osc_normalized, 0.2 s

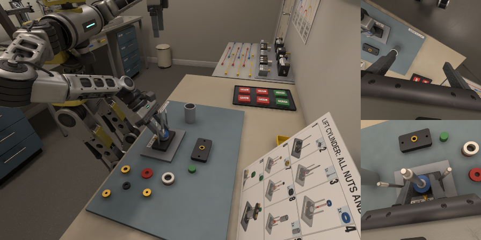R 432 -316 76, 59 -16 -79, -26 -97 0, 38. L 403 -26 359, 0 0 -100, 0 100 0, 110. Base. Camera 553 -843 526, -8 80 -60, 100 7 -5

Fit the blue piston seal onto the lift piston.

[0.001, 0.000, -0.025, 0.000, 0.000, 0.000, 0.49, 0.000, 0.000, 0.000, 0.000, 0.000, 0.000, -1.00, 0.000, 0.000, 0.000]
